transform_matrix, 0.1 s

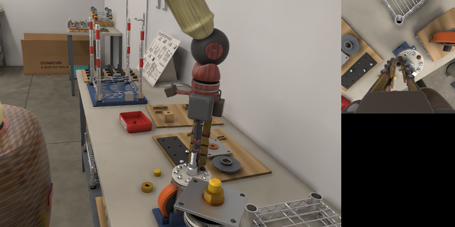R 557 -43 152, 0 0 -100, -47 -89 0, 18. Base. Camera 337 -684 542, 20 90 -38, 98 -19 7
matrix: 0.885 -0.465 -0.004 0.557 -0.465 -0.885 0.000 -0.043 -0.004 0.002 -1.000 0.152; gripper: 0.018
base: 0.000 0.000 0.000

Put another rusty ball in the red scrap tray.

matrix: 0.885 -0.465 -0.004 0.557 -0.465 -0.885 0.000 -0.043 -0.003 0.002 -1.000 0.150; gripper: 0.009
